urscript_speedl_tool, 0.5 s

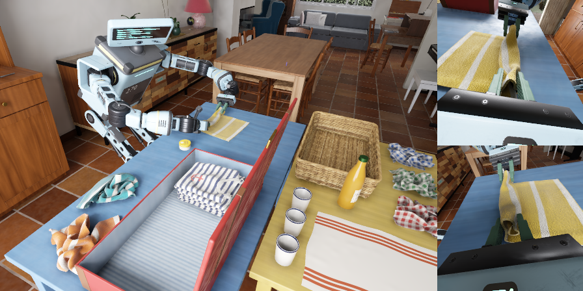R -43 703 1309, 39 41 83, 92 -9 -38, 30. L 35 702 1482, -40 41 -82, -87 10 48, 28. Base. Camera 740, 2 54 84, 100 -4 0

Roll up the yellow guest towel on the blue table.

speedl(in_tool([-0.011, 0.001, 0.004, 0.00, 0.00, 0.00]), a=5) # right
rq_move(228) # right
speedl(in_tool([-0.008, 0.002, 0.006, 0.02, 0.00, -0.01]), a=5) # left
rq_move(231) # left
set_base([0.000, 0.000, 0.000])
